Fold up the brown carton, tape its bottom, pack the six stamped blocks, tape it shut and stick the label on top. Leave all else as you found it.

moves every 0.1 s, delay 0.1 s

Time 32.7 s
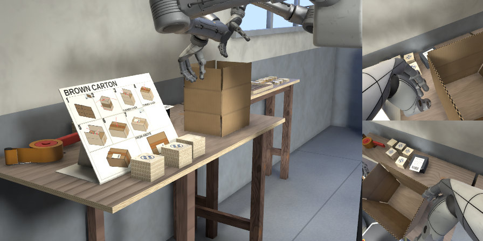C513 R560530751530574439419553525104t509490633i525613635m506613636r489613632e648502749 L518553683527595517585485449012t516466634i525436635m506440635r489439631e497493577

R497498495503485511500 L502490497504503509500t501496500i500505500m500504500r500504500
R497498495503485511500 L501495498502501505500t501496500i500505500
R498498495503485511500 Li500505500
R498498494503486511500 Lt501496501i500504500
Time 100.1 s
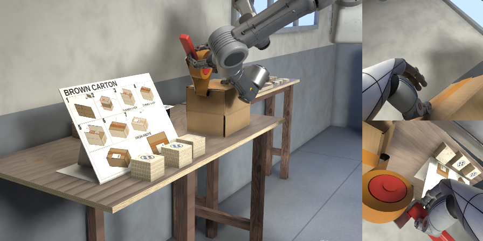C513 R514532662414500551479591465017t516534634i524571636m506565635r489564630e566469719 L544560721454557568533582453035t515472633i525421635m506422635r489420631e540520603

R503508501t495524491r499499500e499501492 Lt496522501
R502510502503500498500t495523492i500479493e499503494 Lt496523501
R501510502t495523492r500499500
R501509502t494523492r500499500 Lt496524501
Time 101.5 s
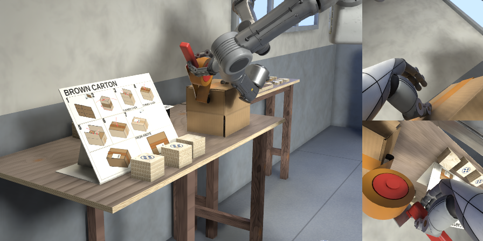C513 R514538662414500551482593469018t516535634i523572636m506565635r489561630e566471716 L544559721454558568533582452037t515474634i525421635m506422635r489420631e544526598

Rt494523492 Lt495529499e540544480
Rt493523492r500498500 Le544542484
Rt493523491m501491496 Le548539488
Rt494523491 Le550536493
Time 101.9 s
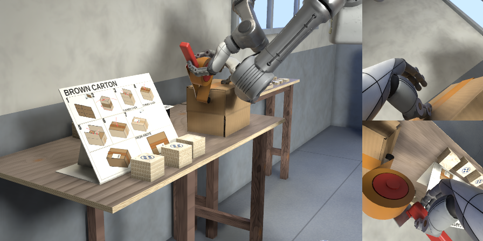C513 R514538662414500551482594469018t516535634i523572636m506565635r489560630e566471716 L544559721454558568533582452038t514476633i525421635m506422635r489420631e560544590

Rt494523491r500498499 Lt496526500e552534497
Rt494523492 Lt496525500e555531502
Rt494523492 L500508500e555526506
Rt494524492 Le538516506
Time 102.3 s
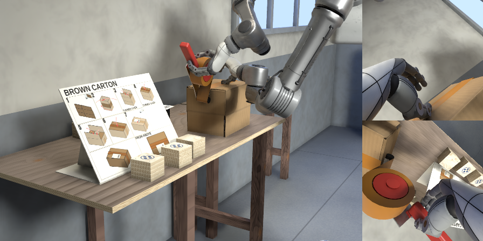C513 R514538662414500551482594469018t516535634i524572636m507565635r489559630e566471716 L544559721454558568532582452037t514475633i525421635m506422635r489420631e581558589

Rt494524491 Lt496525500
Rt494524491 Lt496525500
Rt494524491
Rt494524491 Lt496524500
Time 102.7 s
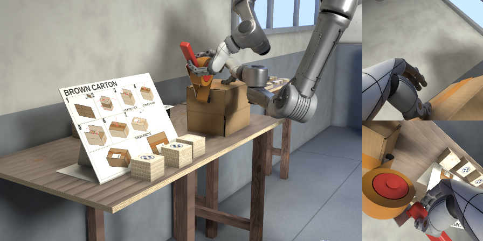C513 R514538662414500551482593469018t516534634i524572636m507565635r489559630e566471716 L544560721454558568532582452036t515473633i525421635m506422635r489420631e591562591

Rt494524491
Rt494524491 Lt496523500
R502499505503501499500t494524491 L502506503 B500501502
R504499511t494524491 L506506508501501501500t496522500 B501503505
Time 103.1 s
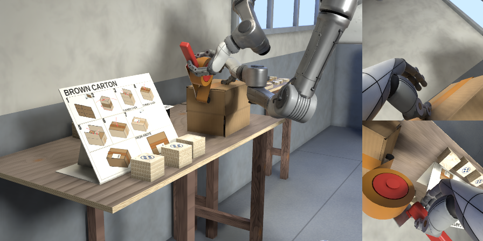C513 R514538662414500551482594469018t516535634i524572636m507565635r489559630e566471716 L544560721454558568533581452036t515473632i525421635m506422635r489420631e591562591

R507499517502502499500t494524491i500478492 L510506514501502501500t497521500 B502506509
R508499523502503499500t494524491 L514506519501503500500 B502508514
R510500528502504498500t494524491 L517506523501503500500t497520500 B503510517
R512500531503505498500t494524491i499478493 L519506526502503501500t497520500 B503511519
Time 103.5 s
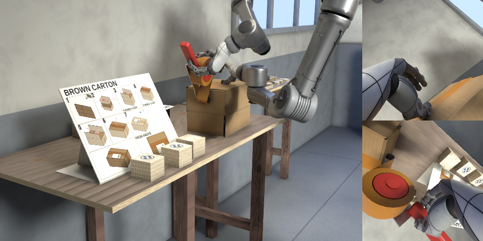C513 R514538662414500551482593469018t516535634i524572636m507565635r489559630e563471716 L544560721455559567533581451035t515473632i525421635m506422635r489420631e591562591

R512499533503505499500t494524491 L520506527502504501500t497519500 B503511520
R511499532503505499500t494524491r500499500e504494518 L520506526502504501500 B503511520
R510499529503504499500t494523491e503493515 L518505524501503501500 B503510518
R509499524503504498500t494523491 L515505520501502501500t497519501 B502509515
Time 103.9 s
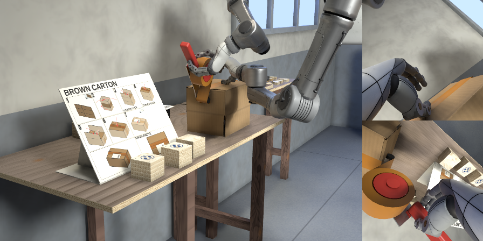C513 R514538662414500552482593470018t516535634i524572636m507566635r489559630e557470715 L544560721455559568533581451034t515472632i525421635m506422635r489420631e593562592

R507499518t494523491r500498499 L512505515502502501500 B502506511
R505499512502502499500t494523491 L508505509 B501504507
R502499507502501499500t494523491
Rt494523491 Lt497520501
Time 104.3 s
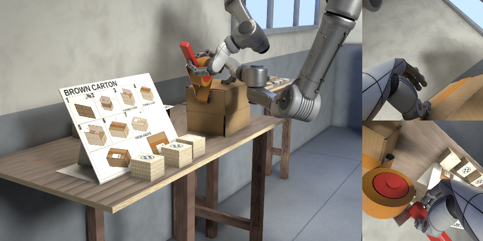C513 R514538662414500552482594470018t516534633i525572636m507566635r488559630e554469714 L544560721455559568533581451034t515472632i525421635m506422635r489420631e594562592

Rt494523492 Lt497521501
R501499501t494523492
Rt494523492 Lt496522501
Rt494524491 L501505501
Rt494524491 Lt496522501
Rt494524491 Lt496522501
Rt494524492
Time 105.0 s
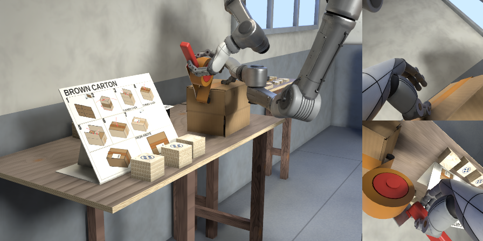C513 R514538662414500552482594470018t516534633i524572636m507565635r488559630e554469714 L544560721455558568533581451035t515472632i525421635m506422635r489420631e594562592

Rt494524492
R501499502501500500500t494524492 L501500501500500500500t496523501
R501499501t494524491
R499500497t495524491
R496502490t495524491 L501502500t497520501
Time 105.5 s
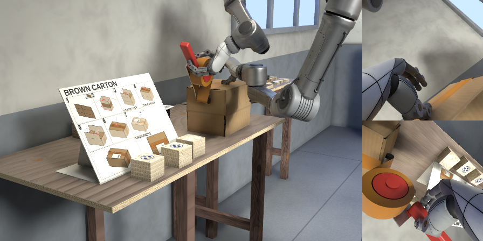C513 R514538662414500552481593468018t516534634i525572636m507566635r488559630e554469715 L544559722456559567533581451038t515475632i525421635m506422635r489420631e593562592

R494505485505500497500t495524491 Lt497519501
R493509481508499495500t495524491i497476491 Lt497518501
R492511481511499493500t495524491 Lt497517501
R492513483513500491500t495524491 Lt497516501
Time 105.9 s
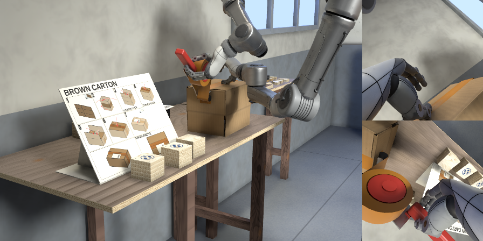C513 R511542656414500551485596475018t516534634i525570636m507565635r488560631e553471708 L544559722456559568533581451039t514476632i525421635m506422635r489420631e593561592

R492513485514500491500t495525491 Lt497515501
R493513486514500491500t495525491
R494514488514500491500t495525491
R495516489514500491500t495525491
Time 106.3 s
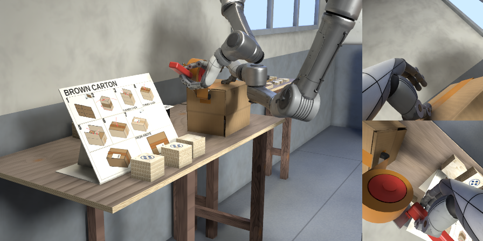C513 R507548649415500552497600495018t516534634i524570636m507565635r488560630e552474694 L544559722455559568533581451038t514476632i525421635m506422635r489420631e593562592

R496518491514500491500t495525491
R496519492514500491500t495525491
R496520493514499491500t495525491e506526478
R497520493514499491500t495525491e509534484 Lt497515502
